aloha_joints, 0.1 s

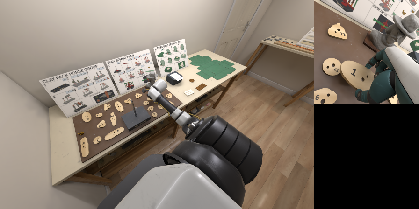R joints 9 32 94 14 -70 31, 483 -462 79, 0 0 -100, 89 -46 0, 32, tips 15 14 125, 15 79 126, 6 44 67, -10 39 60, -21 39 54. Torso joints 446. Base. Head -45 50. Camera 45 -61 694, 45 -45 -77, -71 -71 0
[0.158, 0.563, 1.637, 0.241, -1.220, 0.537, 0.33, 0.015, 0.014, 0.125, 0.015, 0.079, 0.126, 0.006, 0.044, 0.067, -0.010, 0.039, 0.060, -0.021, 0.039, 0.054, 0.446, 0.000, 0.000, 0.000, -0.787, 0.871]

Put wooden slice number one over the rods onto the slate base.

[0.214, 0.526, 1.742, 0.269, -1.344, 0.435, 0.18, 0.016, 0.027, 0.123, 0.016, 0.067, 0.124, 0.006, 0.044, 0.064, -0.010, 0.040, 0.058, -0.021, 0.040, 0.052, 0.446, 0.000, 0.000, 0.000, -0.786, 0.872]
